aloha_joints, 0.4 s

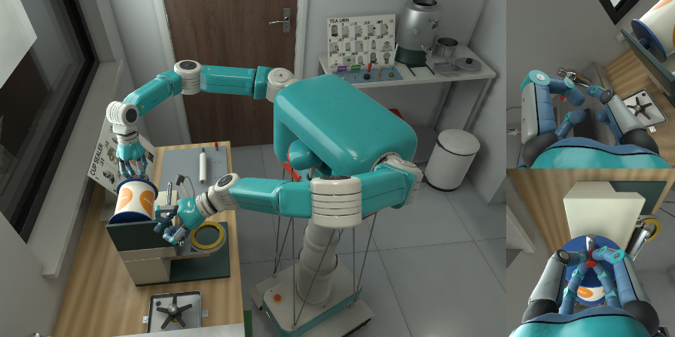R joints 85 55 -71 69 -77 81 101, 593 -261 345, 13 23 -96, -37 91 17, 10, tips 0 -11 122, 12 0 122, 0 12 122, -11 0 123. L joints 117 41 -110 104 -145 48 16, 605 45 428, 87 -26 -41, -31 -95 -5, 6, tips 0 0 123, 19 0 91, 0 -19 91, -19 0 91. Torso joints 532. Base. Camera 660 670 1190, -34 -63 -70, -87 49 -3
[2.046, 0.723, -1.926, 1.814, -2.529, 0.834, 0.274, 0.05, 0.000, 0.000, 0.123, 0.019, 0.000, 0.091, 0.000, -0.019, 0.091, -0.019, 0.000, 0.091, 1.492, 0.952, -1.236, 1.207, -1.352, 1.412, 1.770, 0.08, 0.000, -0.011, 0.122, 0.012, 0.000, 0.122, 0.000, 0.012, 0.122, -0.011, 0.000, 0.123, 0.532, 0.000, 0.000, 0.000]

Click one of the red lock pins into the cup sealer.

[2.045, 0.720, -1.927, 1.807, -2.527, 0.831, 0.271, 0.05, 0.000, 0.000, 0.123, 0.019, 0.000, 0.091, 0.000, -0.019, 0.091, -0.019, 0.000, 0.091, 1.466, 0.928, -1.250, 1.179, -1.356, 1.404, 1.756, 0.00, 0.000, 0.009, 0.109, -0.016, 0.000, 0.101, 0.001, -0.016, 0.102, 0.018, 0.000, 0.101, 0.532, 0.000, 0.000, 0.000]
